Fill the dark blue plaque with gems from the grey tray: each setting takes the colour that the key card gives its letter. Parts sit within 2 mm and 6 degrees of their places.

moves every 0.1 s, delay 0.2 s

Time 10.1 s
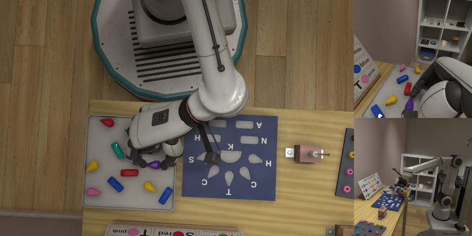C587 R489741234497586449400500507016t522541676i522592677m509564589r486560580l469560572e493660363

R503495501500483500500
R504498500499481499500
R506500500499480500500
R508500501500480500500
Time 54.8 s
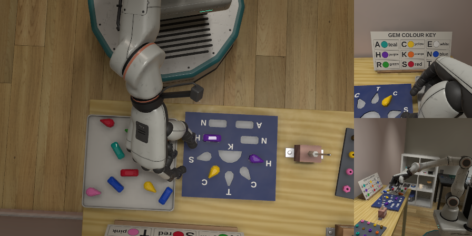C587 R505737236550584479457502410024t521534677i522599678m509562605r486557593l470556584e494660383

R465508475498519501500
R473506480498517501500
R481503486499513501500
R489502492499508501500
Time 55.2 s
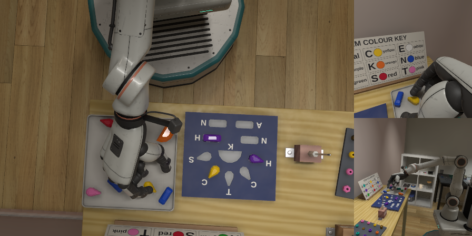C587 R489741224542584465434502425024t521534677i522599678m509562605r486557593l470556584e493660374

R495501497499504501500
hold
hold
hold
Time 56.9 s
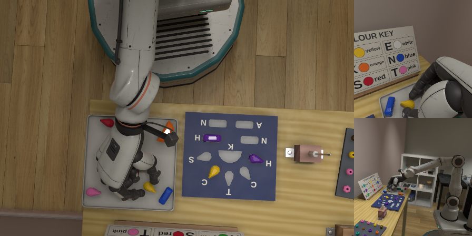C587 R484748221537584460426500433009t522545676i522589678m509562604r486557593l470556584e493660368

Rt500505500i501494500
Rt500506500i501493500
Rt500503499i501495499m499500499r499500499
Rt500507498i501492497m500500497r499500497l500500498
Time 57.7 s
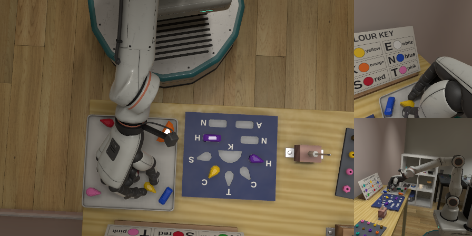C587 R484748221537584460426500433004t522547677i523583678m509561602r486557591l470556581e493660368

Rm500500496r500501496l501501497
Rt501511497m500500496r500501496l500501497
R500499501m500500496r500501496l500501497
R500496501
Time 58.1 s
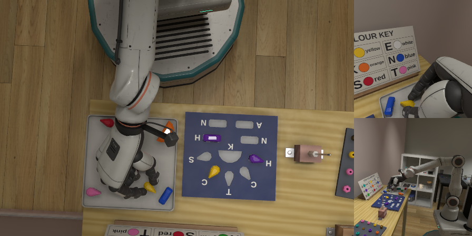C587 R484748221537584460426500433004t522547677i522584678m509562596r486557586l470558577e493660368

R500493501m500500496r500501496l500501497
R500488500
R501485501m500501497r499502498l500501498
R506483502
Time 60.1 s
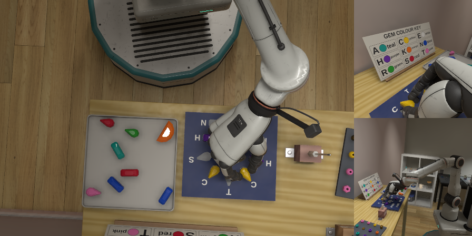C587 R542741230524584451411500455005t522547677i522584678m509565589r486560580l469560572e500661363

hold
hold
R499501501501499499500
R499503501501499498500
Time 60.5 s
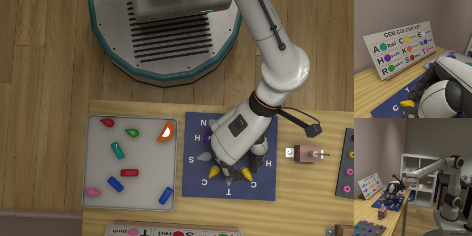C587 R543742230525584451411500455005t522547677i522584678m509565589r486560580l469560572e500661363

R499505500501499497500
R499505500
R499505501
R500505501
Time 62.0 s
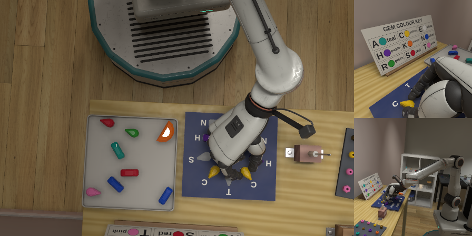C587 R543746230528584453412503453008t522546677i522585679m509565589r486560580l469560572e500661363

Rt500497500i499505500m500501504r500498505l500500503
Rm500498509l501497507
Ri499504500m500495509r501496507l500498505
Rm499498509r500499508l501497507
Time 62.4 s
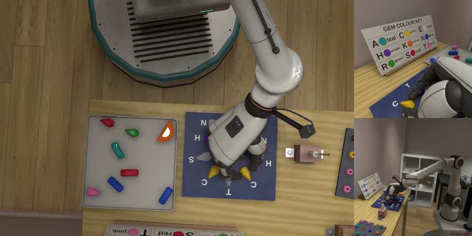C587 R543746230528584453412504453011t522543677i522587678m509565590r486560581l469560573e500661363

Ri500502499m499502505l501499505
Rt500500499i500502499m499502505r500501505l501498504
R499498500i500501500r500500503l501500502
R499495500i499499501l500500502
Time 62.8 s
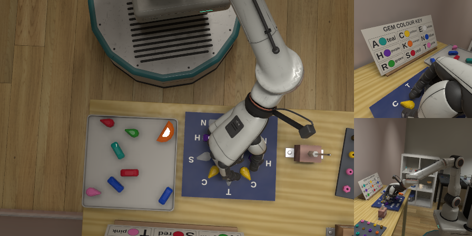C587 R543746230528584453412503453012t522542677i522591678m509562601r486557591l469556582e500661363

R499491501i500498500m500499502
R499487501l500500501
R497484501500501500500t499493501i500506500
R492484503500502500500t500490500i500510500m499500501
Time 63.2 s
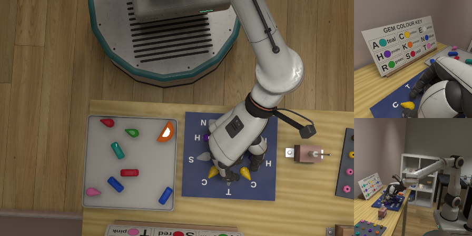C587 R543745230528584453412504454013t522543676i522592678m509562604r486557594l469556584e500661363

R485486506500503500500t500491500
R475489510500506500500t500495500
R466493513501508501500
R459497515501510501500
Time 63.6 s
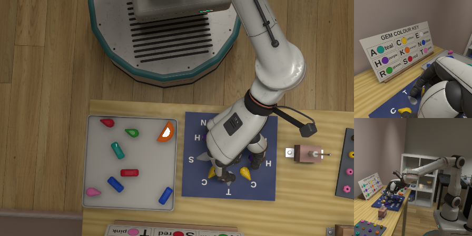C587 R539738231527584452410504456025t521534676i522599678m508562606r486557594l469556585e498660366

R455500517500513501500
R452500518500515501500
R450500519501516501500
R449500519501516502500
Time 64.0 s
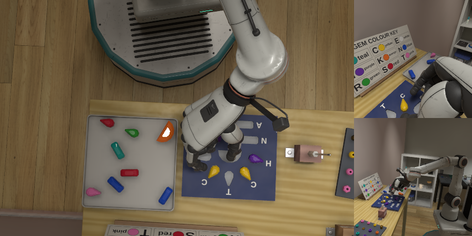C587 R522737237519584449405503470028t521532677i522600678m508562606r486557594l469556585e494660373

R450500519501517502500
R450501519501518501500
R450503518502517501500
R449505518502517502500i499500500m501500500
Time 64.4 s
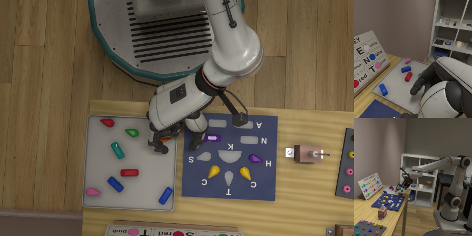C587 R500737246506584447400502492028t521532677i522600678m508562606r486557594l469556585e491660380

R450506518501516502500
R452507518501515502500
R456507516501513501500
R462507513501510501500
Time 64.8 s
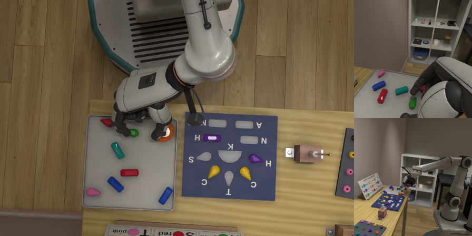C587 R479739254493585448401502516028t521532677i522601678m509562606r486557594l469556585e491660383

R471505510501508501500
R481503507501505502500
R489502504501503502500
R496501501500502501500
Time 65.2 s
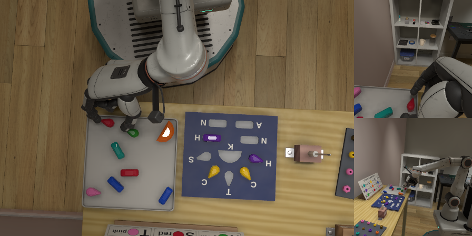C587 R462741260486586451405502530028t521532677i522601678m509562606r486557594l469556585e492661384

hold
R500500500
hold
hold
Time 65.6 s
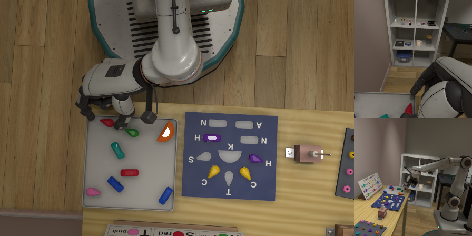C587 R459742261483586452406500533028t521532677i522601678m509562606r486557594l469556585e492661384

hold
R500500500
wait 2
R500503500t500503500i500498500
R500506500i500497500m500500499l501500499
R500508500t500507499i500494499m500500496r500501497l501500497
R500508500t500501500i500499500m500501500r500500501l501500500
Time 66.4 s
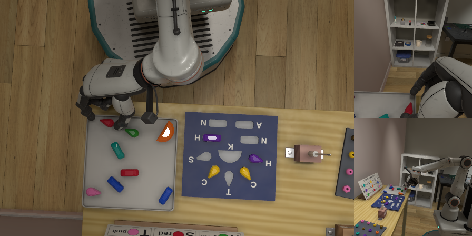C587 R460743260483586452406500533026t521533677i522600678m509562606r486557594l469556585e492660383

R500509500t500503499i500497499m500501500r500500499l501500500
R500508500t500498500i500502500m500500503r500500502l500500502
R500506500t500502500i500497500m500500501r500500499l499500500
R499503501t500505499i500494499m500500496r500501496l500501497
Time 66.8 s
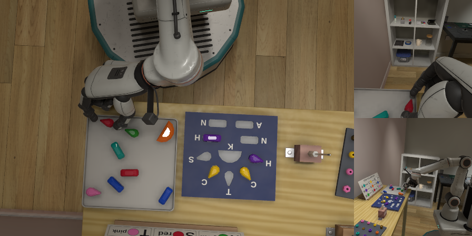C587 R460747260483586452406500533021t521537676i522597677m509562604r486557593l470556584e493660382

R499501501t501508499i501492499m500499495r500500496
R500500500t500497501i499503501m500500502r500500502l501500501
R500500500t500497501i499503501
Rt500501500i500498500m500501502r500500502l500499501
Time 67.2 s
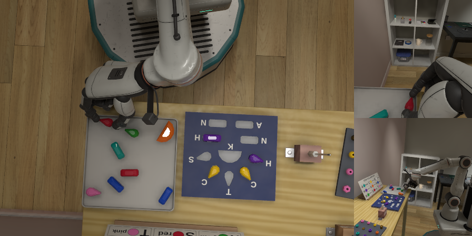C587 R459748260483586452406500533015t522540676i522593677m509561601r486558590l470557581e493660381

Rt500508498i501491498m500500496r500500496l500500496
Rt500506499i500493499l501500496
Rt500505499i500495499m500500495r500500496l501501496
Rt500505499m500500495r500500496l501501497
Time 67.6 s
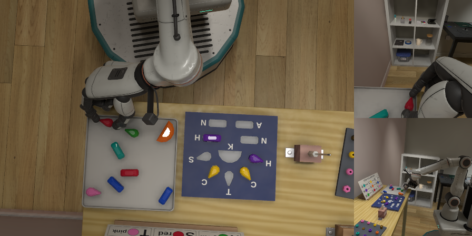C587 R459748260483586452406500533016t522540676i522593677m509562602r486557591l470556581e493660381

Rt501506499i501495499r500500496l501501497
Ri501494499m500500496r500501496l500501497
Rm500500496r499501496l500501497
Rt500507499m500500496r499501496l500501497
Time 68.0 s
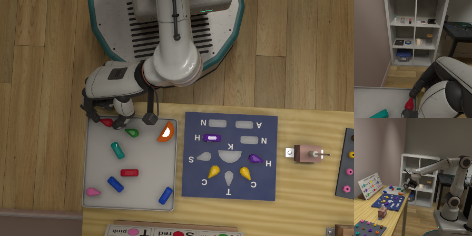C587 R459748260483586452406500533015t522540676i522593678m510562597r486557586l470557577e493660381

Ri500493499m500500496r499501496l500501497
R500499500t500508498i500493498m500501497
R500497500i501492498m500501497r500502498l500501498
R500494500t500509498i501491498m500502498r500502499
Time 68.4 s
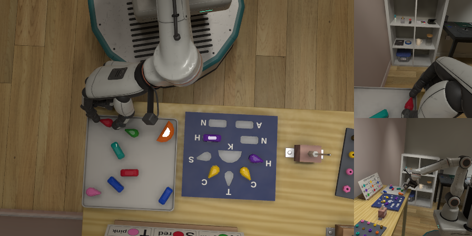C587 R459748260483586452406500533015t522541676i522592678m510562592r486558581l469558573e493660381

R500489501r500502499
R500485500t501509498r499502499
R504483498500499500500
R509484497500498500500
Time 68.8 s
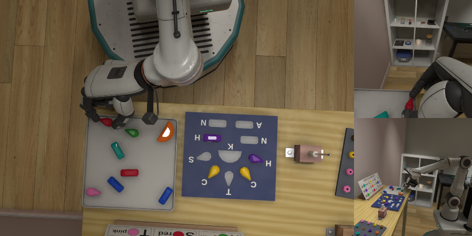C587 R460745260483586452406500533016t521541676i521592678m510564589r486560580l469559572e493660382

R518488494500495500500
R527492491500493500500
R535496488500492500500
R541498485500490500500
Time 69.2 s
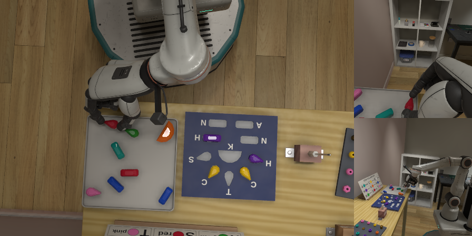C587 R466739258486586451404500528016t521541676i521592678m510564589r485561579l469559572e492661384

R546499483500488499500
R548500483500488499500
R549501482499487499500
R550502482500487499500
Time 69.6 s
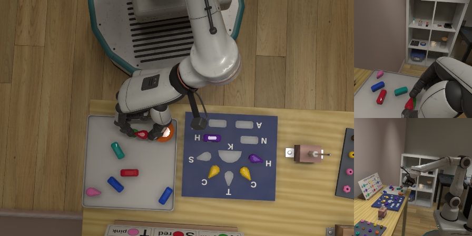C587 R484738252492586450401499514016t521541676i521592678m510564589r485561579l469559572e492660380

R547503483500488499500
R544504484500488499500
R538505487499490499500
R531505489499492499500
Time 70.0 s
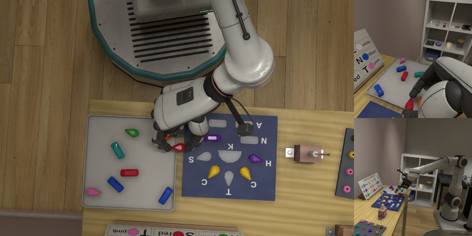C587 R506739244501586449400499497016t521541676i521592678m510564589r485561579l469559572e494660373

R521505492499494499500
R512505496500496499500
R505503499
R501502500500499499500
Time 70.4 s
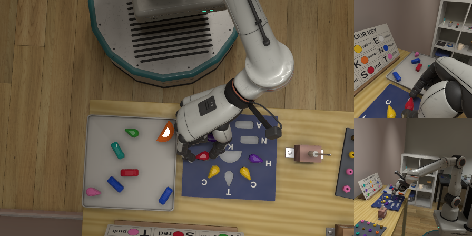C587 R518742239506586449401499487016t521541676i521592678m510564589r485561579l469559572e497660367

R500501500500499499500
hold
hold
hold
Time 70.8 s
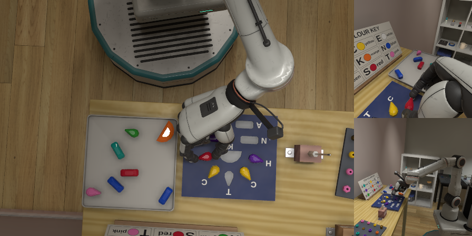C587 R519743239508586450401500485016t521541676i521592678m510564589r485561579l469559572e497660367

hold
hold
R498499501
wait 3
R499501500
R499503500
R499505500
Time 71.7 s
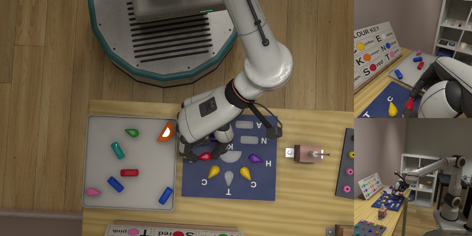C587 R519743239508586450401500485016t521541676i521592678m510564589r485561579l469559572e497660367

R500505500
R500505500499500500500
R499504500t500509498
R499503500
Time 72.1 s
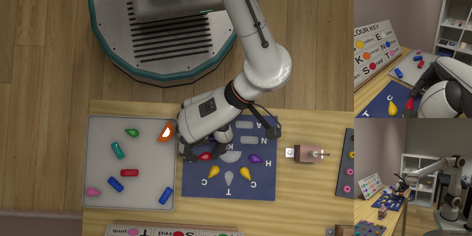C587 R519744239508586450401500485016t521541676i521592678m510564589r485561579l469559572e497660367

R499502501
hold
hold
hold
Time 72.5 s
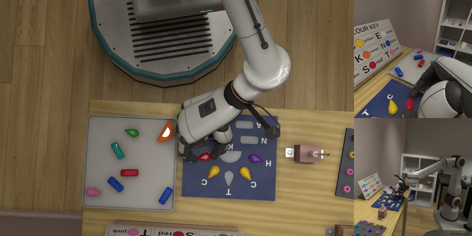C587 R519746239508586449401500485016t521541676i521592678m510564589r485561579l469559572e498660366

hold
R500499501
hold
R500500500
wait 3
R499500501t500506499i501493498
Rt500502500i500498500
Rt500499500i500501500
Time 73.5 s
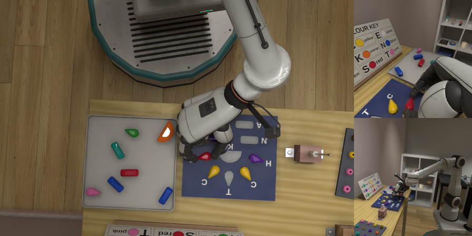C587 R519746239508586449401500485016t521541676i521592678m510564589r485561579l469559572e498660366

Rt500499500i500501500
Rt500498500i500502500
Rt500497500i500502500
Rt499496500i500503500
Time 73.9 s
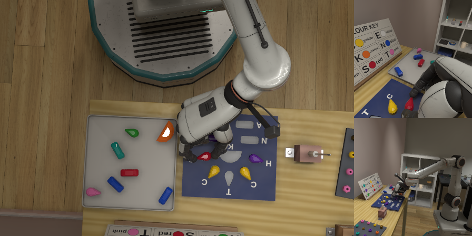C587 R519746239508586449401500485018t521540676i521594678m510564589r485561579l469559572e498660367

Rt499496500
Rt499496500
Rr501500500l499500500
hold
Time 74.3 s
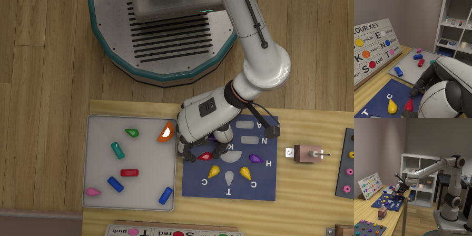C587 R519746239508586449401500485022t521537676i521597678m510564589r485561579l469559572e498660366

R500497500t499498500
R500494500
R499489500t499500500m500499504r500499502l501498503
R499485500500501500500t500499500i500502500m500498509r500495505l501499504
R497484498500503500500m499497511r499497508l502497508
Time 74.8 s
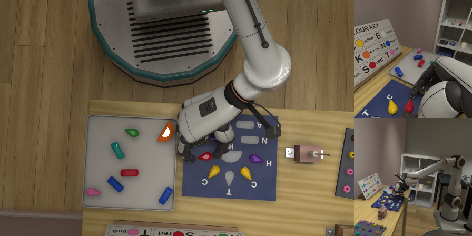C587 R519745239508586449401500485025t521534676i521597678m510564589r486561579l468559572e497660367

R495485496499506500500m499499509r499499505l501499505
R491488491499511500500m499500507r500500504
R488492486499515500500m500500503r500500503l501500502
R484497481500517500500m500500503l501500502
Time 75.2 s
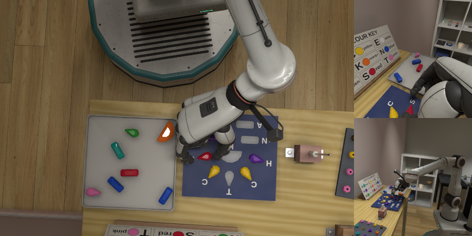C587 R518739238505585448401500490025t521534676i521600678m509561600r486557587l469556579e498660366

R481501478500519500500m500501502r500500503l501500502
R479504476499519500500m500501502r500500503l500500502
R478506475499519500500r500500503l500500502
R478506477499519500500r500500503l500500502
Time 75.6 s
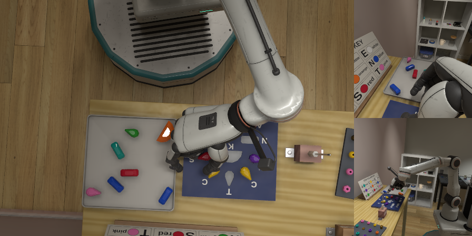C587 R511737231493586449401500514025t521534676i521600678m509561604r486557590l469556581e503663354

R480507478499519501500l501499502
R483506480499518501500
R485506483499516501500
R489504488499512501500
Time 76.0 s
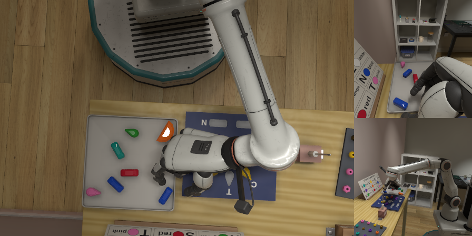C587 R501740221478585452409500542026t521534676i521600678m509562605r486557594l469556584e509670336

R493503494499508500500
R497501498
R499499500
hold
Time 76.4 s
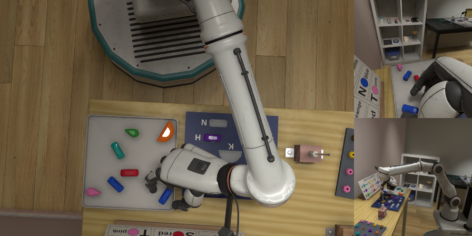C587 R496743215469585457419500559026t521534676i521600678m509562605r486557594l470555585e511678323

hold
hold
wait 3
R499498500
hold
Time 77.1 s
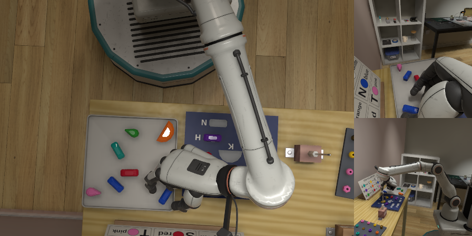C587 R496742215469585457419500559026t521534676i521600678m509562605r486557594l470555585e511678323

hold
hold
R500502501t501504501i500494500
R500504501t501510501
R500506501i500494499
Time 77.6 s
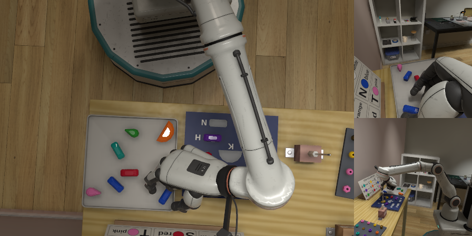C587 R496742215469585457419500559026t521534676i521600678m509562605r486557594l470555585e511678323

R499506501t500505500i500493500
R499506501t500501499i500496499
R499504501t500505498i500493499m500500498r500500497l500500498
R498502502t500501500i500499500m500500501r499500500l501500500
